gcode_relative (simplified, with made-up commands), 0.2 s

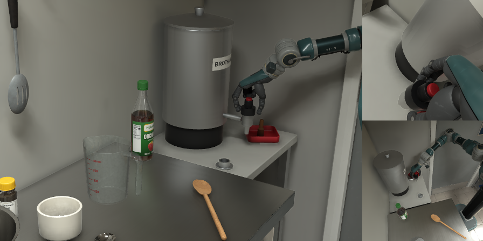R 508 -381 148, 0 0 -100, 100 0 0, 52, tips 15 13 124, 24 80 125, 7 80 125, -10 41 64, -22 39 58. Base. Camera -52 1382 776, 39 -85 -35, -91 -42 3

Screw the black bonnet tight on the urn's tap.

G91 G1 X0.3 Y-0.8 Z0.4 A-0.1 B-0.1 C7.3 S51.9
M100 (ring) 0.1 -0.1 1.6
M100 (little) 0.0 0.4 1.1
